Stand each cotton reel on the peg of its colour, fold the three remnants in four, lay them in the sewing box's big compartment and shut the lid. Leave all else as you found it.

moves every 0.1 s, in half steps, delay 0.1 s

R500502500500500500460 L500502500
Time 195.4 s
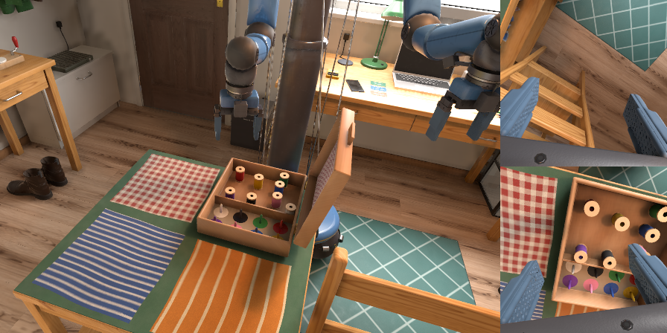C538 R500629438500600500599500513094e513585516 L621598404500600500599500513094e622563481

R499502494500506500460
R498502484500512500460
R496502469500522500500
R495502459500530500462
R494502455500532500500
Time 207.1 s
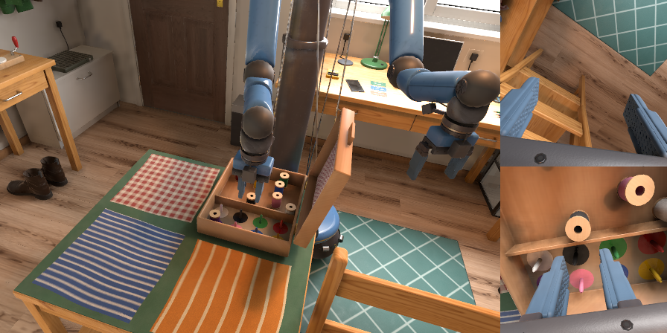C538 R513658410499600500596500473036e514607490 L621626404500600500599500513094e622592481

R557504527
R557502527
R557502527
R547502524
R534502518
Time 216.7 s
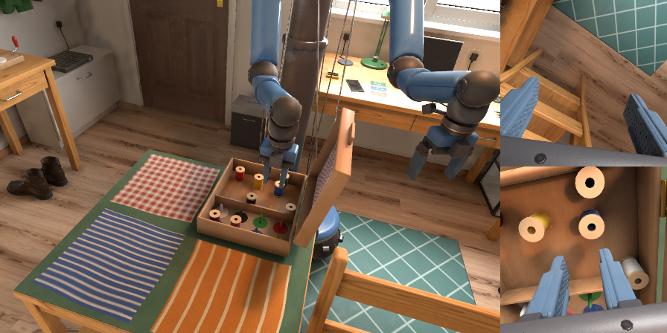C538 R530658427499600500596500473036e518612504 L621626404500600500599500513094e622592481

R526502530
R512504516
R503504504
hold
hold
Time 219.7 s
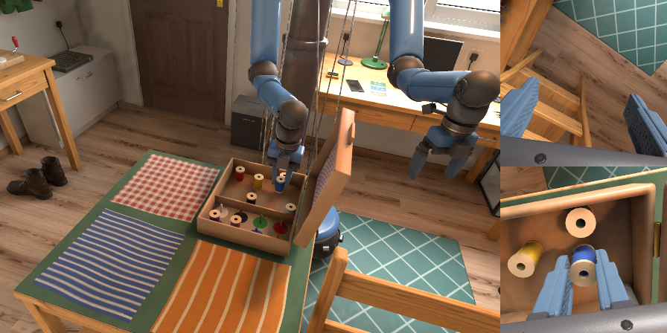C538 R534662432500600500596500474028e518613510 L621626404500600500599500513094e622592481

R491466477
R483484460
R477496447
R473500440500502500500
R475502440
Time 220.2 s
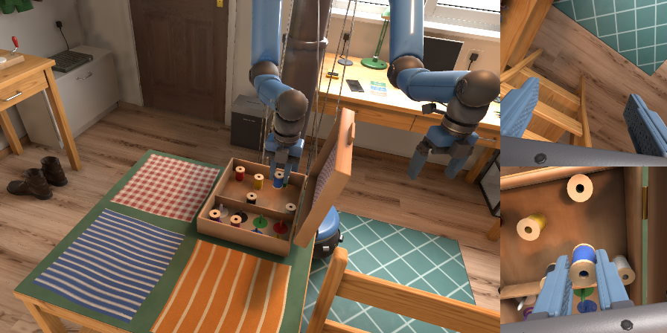C538 R531654424500600500596500474028e519611501 L621626404500600500599500513094e622592481

R475502442
R475500442
R475500442
R475502442
R475502442
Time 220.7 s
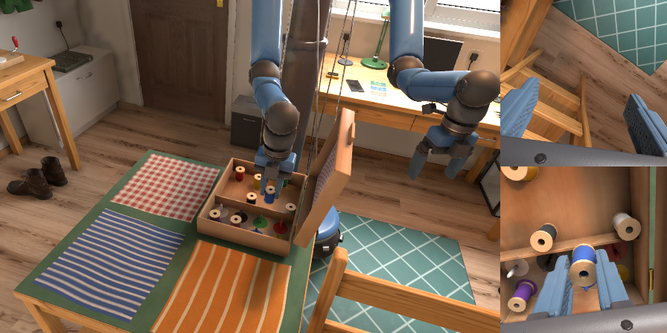C538 R524654408500600501596500473028e518605486 L621626404500600500599500513094e622592481

R475502442
R475504444
R480508451
R488518470
R494526487
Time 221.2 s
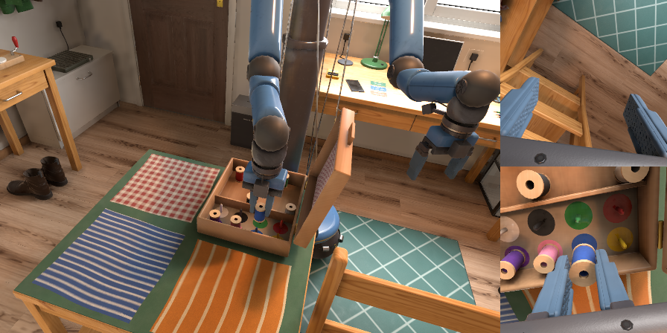C538 R517655392500600501596500473028e516596472 L621626404500600500599500513094e622592481

R498518498
hold
hold
hold
R500504500
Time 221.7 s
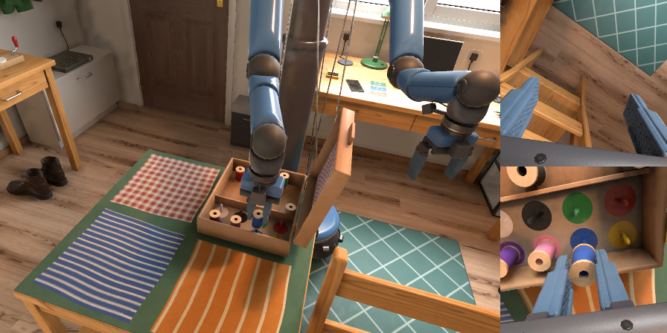C538 R516658391500600500596500473028e516595470 L621626404500600500599500513094e622592481

R500508500
R500512500
R500512500
R500512500
R500514500500500498500
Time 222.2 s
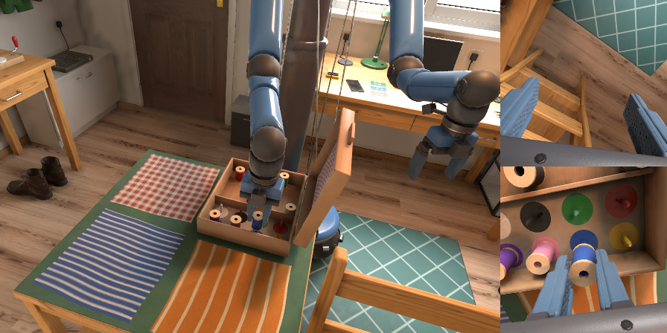C538 R516660391500600500596500473028e516595470 L621626404500600500599500513094e622592481

R500514500
R500512500
R500512500
R500512500
R500512498
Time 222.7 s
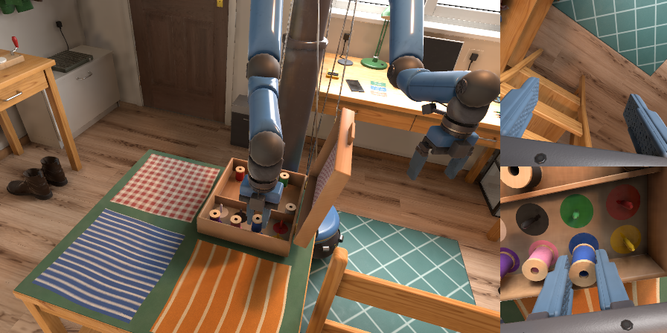C538 R516663391501600500596499473028e515595470 L621626404500600500599500513094e622592481

R500514498
R500514500
R500512500
R500512500
R500512500
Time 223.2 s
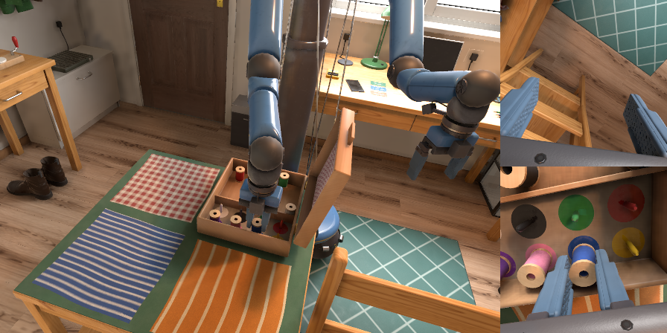C538 R516666391501600500596499473028e515594469 L621626404500600500599500513094e622592481

R500514500
R500514500
R500510498
hold
hold
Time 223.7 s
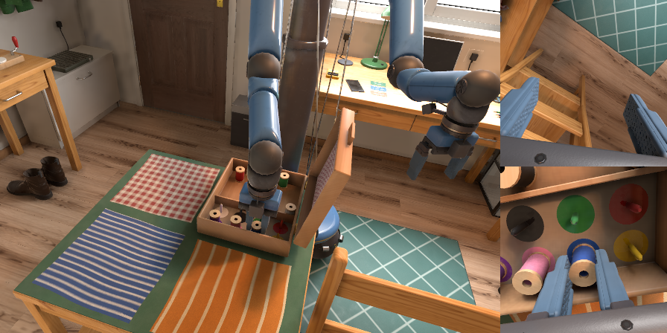C538 R516669391501600500596500473028e515593468 L621626404500600500599500513094e622592481

hold
R500504500500500500510
R500504500500500500508
hold
hold
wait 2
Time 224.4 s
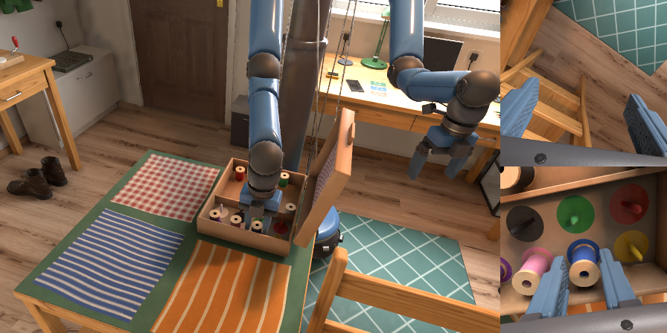C538 R516669391500600500596500473036e516593468 L621626404500600500599500513094e622592481

hold
hold
R500486500
R500470500
R501458504
R501454510
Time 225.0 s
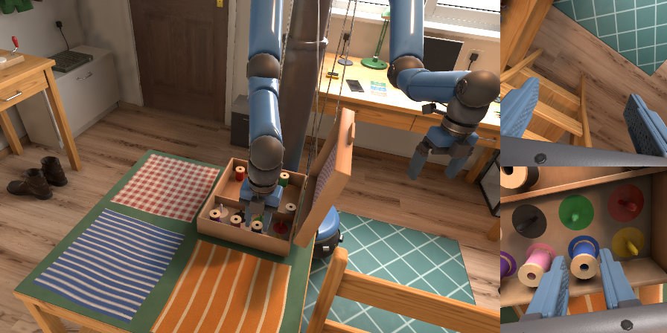C538 R516665391500600500596500473036e515594469 L621626404500600500599500513094e622592481

R502470531498500502500
R501490553496500501500
R502500563494500501500
R502502565494500501500
R502504565496500501500
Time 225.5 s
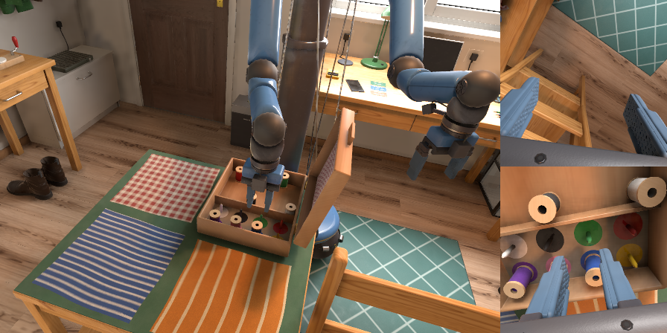C538 R517658403499600496596499473036e516603483 L621626404500600500599500513094e622592481

R502504565496500501500
R504504565496500501500
R504504565496500501500
R502504563496500501500
R502504563496500501500
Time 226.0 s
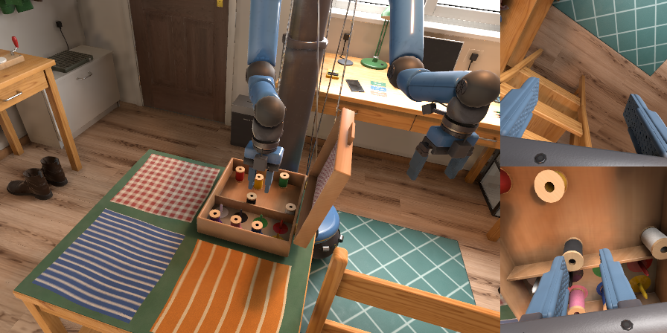C538 R518658419498600492596499473036e516611503 L621626404500600500599500513094e622592481

R504502565496500501500
R502502563496500501500
R502504551496500501500
R501504536498500502500
R501502520
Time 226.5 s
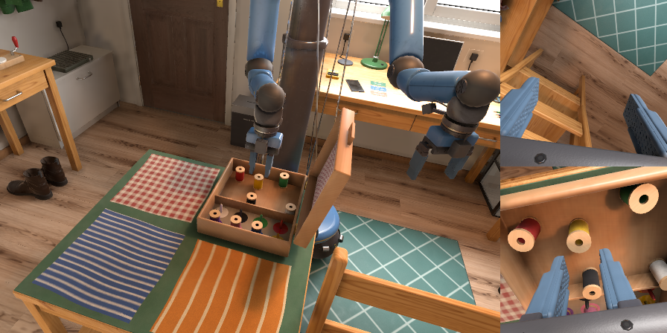C538 R518658437497599487596500473036e515615522 L621626404500600500599500513094e622592481

R501502506500500500500
hold
hold
R500510500500500500507
R500518500
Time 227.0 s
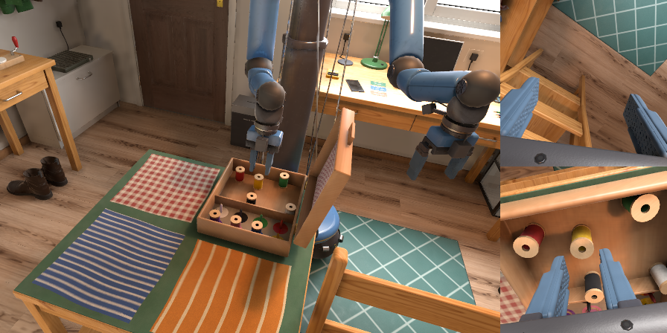C538 R518658438496599486596500473036e515615525 L621626404500600500599500513094e622592481

R500526500
R500530500
R500532502
R500532500
R500526500
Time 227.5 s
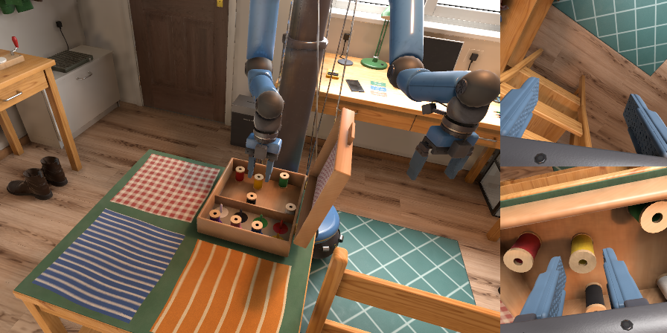C538 R518666438496599487596500473043e515615525 L621626404500600500599500513094e622592481

R500520502
R500512500
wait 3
R500502502500500500475
hold
R500502500
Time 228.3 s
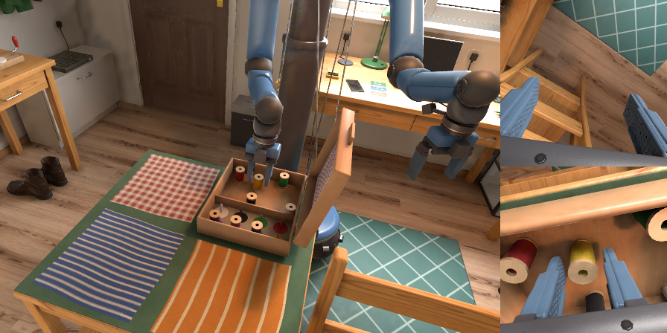C538 R518669438496599486596500473043e515615526 L621626404500600500599500513094e622592481

hold
hold
hold
hold
hold
R500486500
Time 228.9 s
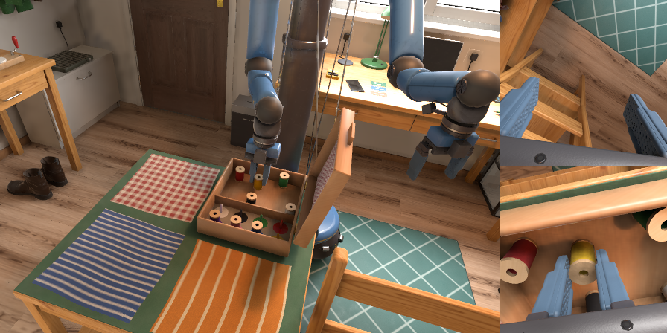C538 R518669438496599486596500473028e515615526 L621626404500600500599500513094e622592481

R500470500
R500454500
R500444498
R502450488
R506466472
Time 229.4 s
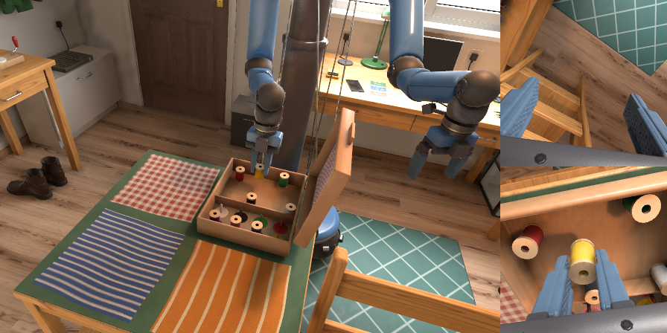C538 R518657438496599486596500473028e515615525 L621626404500600500599500513094e622592481

R510484455
R514496441
R514500437
R514502437
R514502437
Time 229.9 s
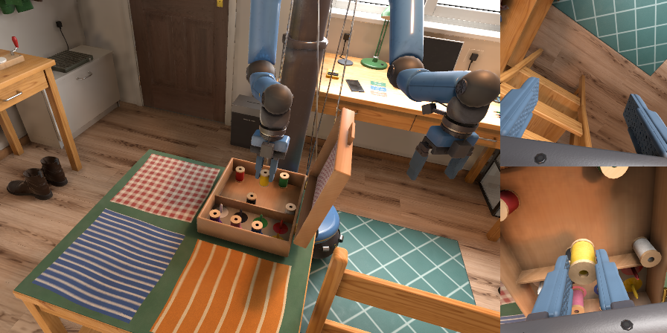C538 R521654425496599487596500473028e516613511 L621626404500600500599500513094e622592481

R514500437
R514500437
R514502437
R514502437
R514500437
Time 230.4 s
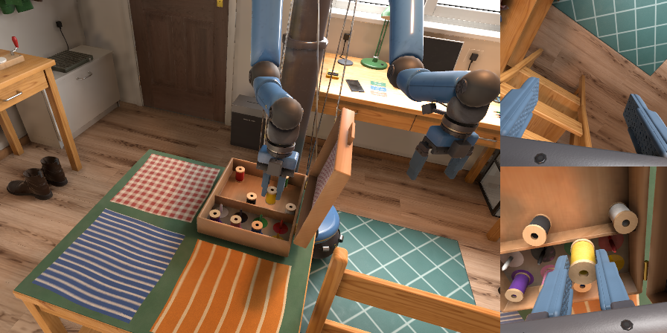C538 R526654406496599487596500473028e519608494 L621626404500600500599500513094e622592481

R512500437
R512502437
R514504441
R513508447
R508518467
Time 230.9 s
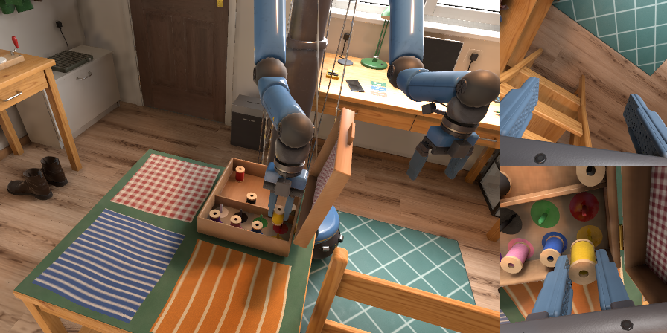C538 R529654389496599487596500473028e521600477 L621626404500600500599500513094e622592481

R503526488
R500518498
R500506500
hold
hold
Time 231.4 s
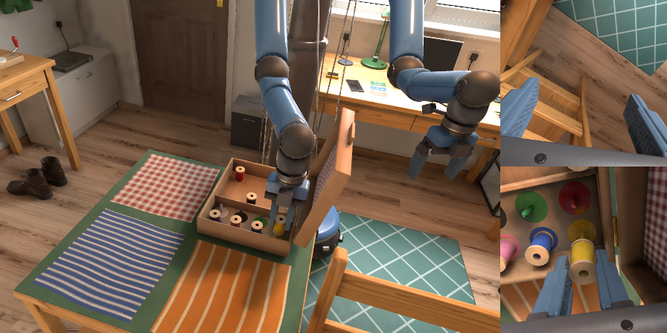C538 R530658386496599486596500473028e522597473 L621626404500600500599500513094e622592481

hold
R500508500
R500512500
R500512500
R500512500500502502500
R500512500
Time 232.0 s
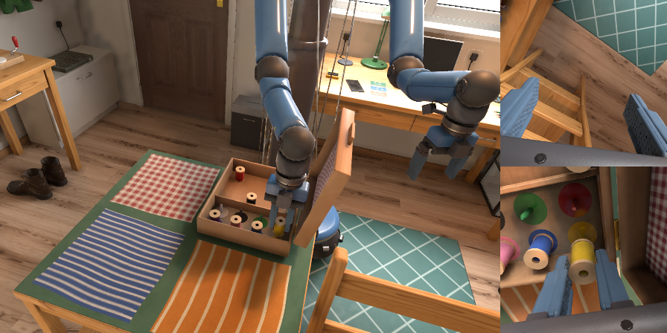C538 R530660386496599487596500473028e522597473 L621626404500600500599500513094e622592481

R500512500500500500500
R500514500
R500514500
R500512500
R500512500
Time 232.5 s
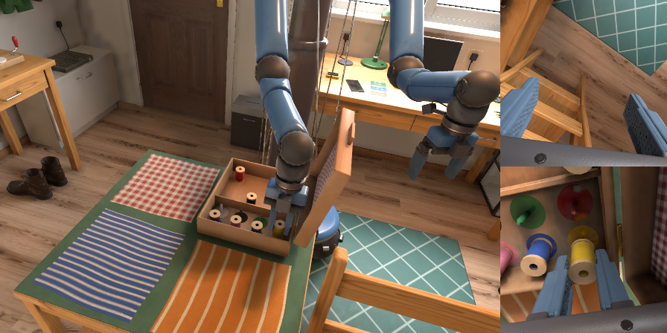C538 R530663386496599487596500472028e522596472 L621626404500600500599500513094e622592481

R500512498
R500514498
R500514500
R500512500
R500512500
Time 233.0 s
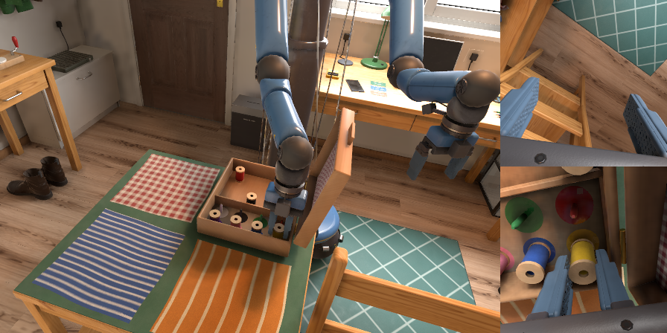C538 R530666386496599487596500472028e522596472 L621626404500600500599500513094e622592481

R502514500
R502514500
R500510500
hold
hold
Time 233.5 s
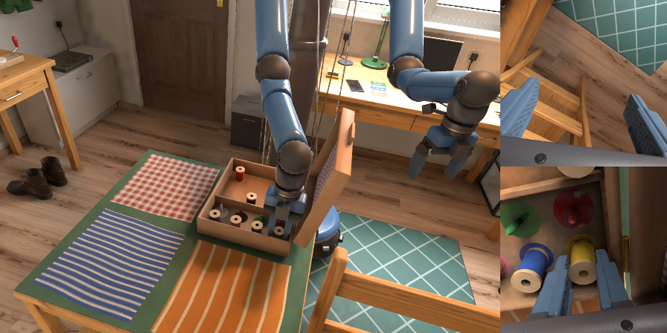C538 R530669386496599487596500472028e522595471 L621626404500600500599500513094e622592481

R500502500502500500510
R500502500502500500508
R500502500500500500500
hold
hold
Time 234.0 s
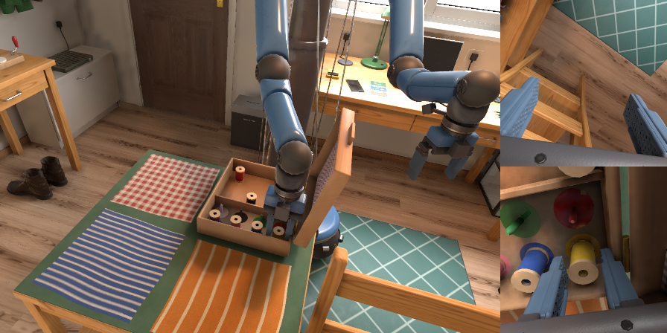C538 R530669386496599487596501472037e522595471 L621626404500600500599500513094e622592481

hold
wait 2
R500486500
R500470500
R498458504
R494454513
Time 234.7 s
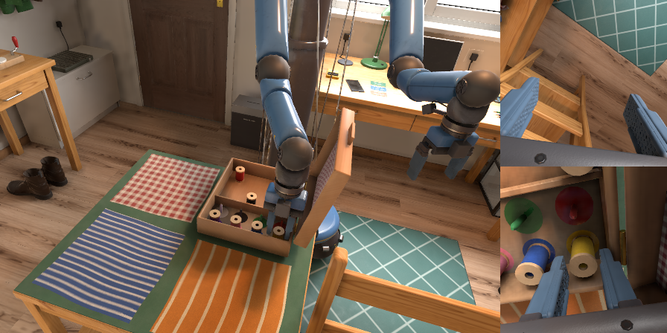C538 R530665386496599487596501472036e522596472 L621626404500600500599500513094e622592481

R484470532504500499500
R473492551506500499500
R466502558508500499500
R466504560508500497500
R468504560508500497500
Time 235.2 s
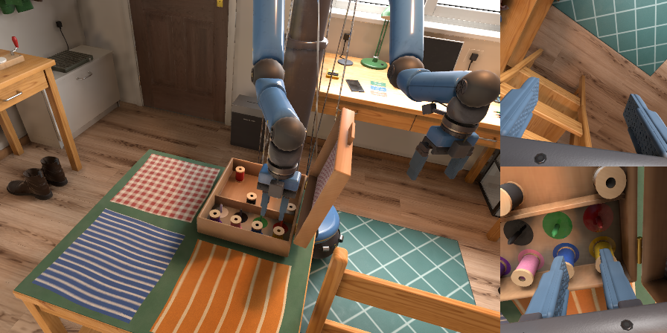C538 R526658394496599490596501472036e519602481 L621626404500600500599500513094e622592481

R468504560508500497500
R468502560508500499500
R468502558508500499500
R474504549506500499500
R479504536504500499500
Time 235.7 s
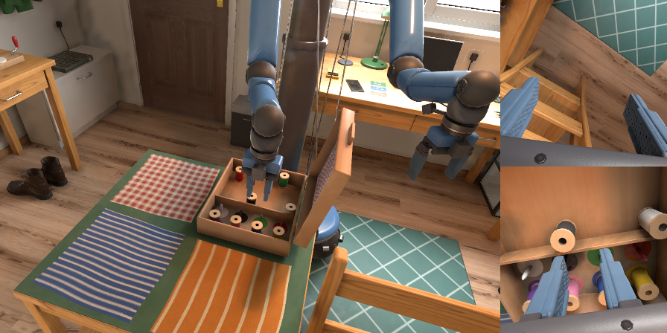C538 R516658412499600498596500472036e515608493 L621626404500600500599500513094e622592481

R490502519
R497502506
hold
hold
R500510500500500500507
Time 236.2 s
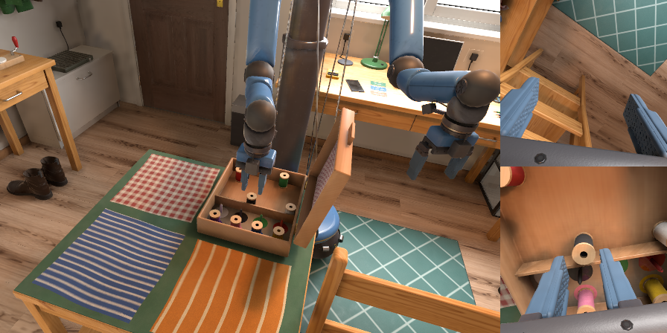C538 R513658417500600500596500472036e515610497 L621626404500600500599500513094e622592481

R500518500
R500524502
R502528500
R502532500
R500530500500498500500
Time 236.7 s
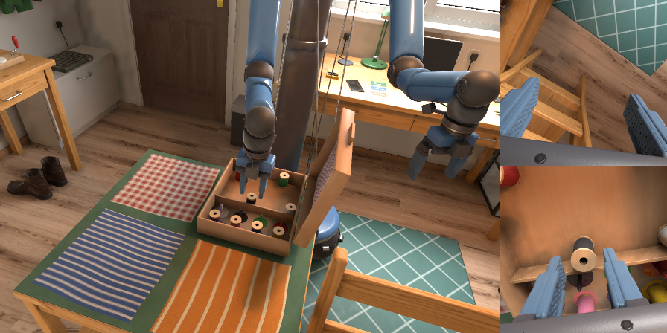C538 R513662417500600500596500472043e515610497 L621626404500600500599500513094e622592481

R500526502
R500520500500500500500
hold
R500504500
hold
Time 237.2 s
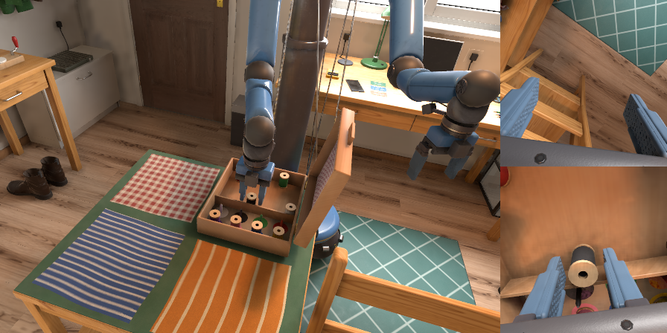C538 R513669418500600500596500473043e515610497 L621626404500600500599500513094e622592481

hold
R500502500500500500475
hold
hold
hold
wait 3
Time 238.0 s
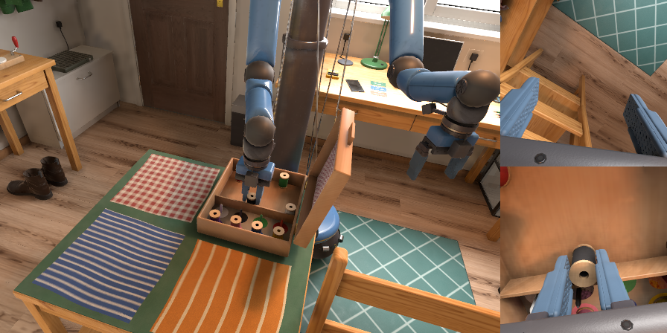C538 R513669418500600500596500473028e515610497 L621626404500600500599500513094e622592481

hold
R500488500
R500472500
R500458500
R500450500
R497452496
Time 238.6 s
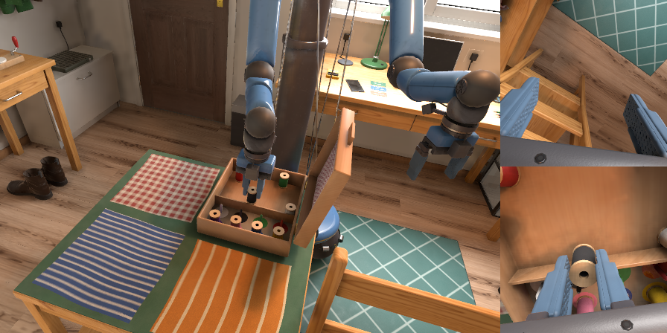C538 R513661418500600500596500473028e515610497 L621626404500600500599500513094e622592481

R491460489
R481476471
R473494458
R471506456
R475512461
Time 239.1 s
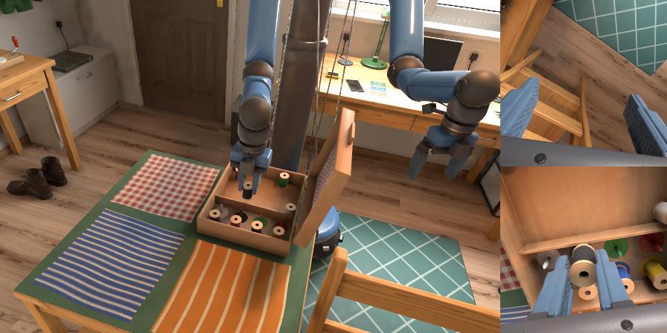C538 R509654411500600500596500473028e513607491 L621626404500600500599500513094e622592481

R485518476
R493524491
R498516500
R500506502
hold
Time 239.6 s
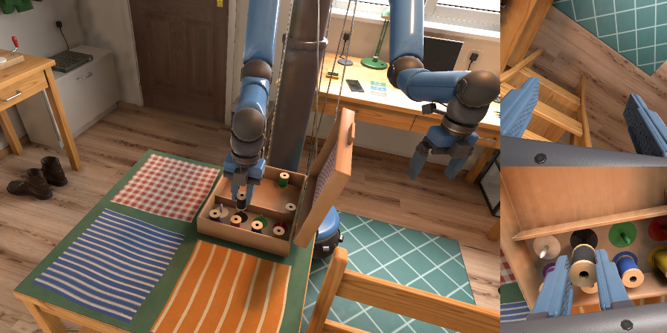C538 R506658406500600500596500473028e512605486 L621626404500600500599500513094e622592481

hold
hold
R500506500
R500512500
R500514500
R500512500
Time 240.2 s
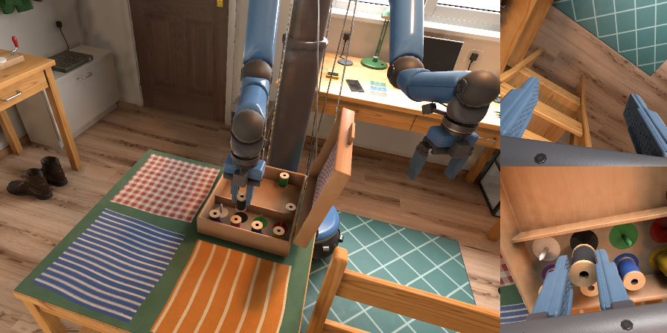C538 R506659406500600500596500473028e512605486 L621626404500600500599500513094e622592481

R500512500
R500514500
R502514500
R502512500
R500512500
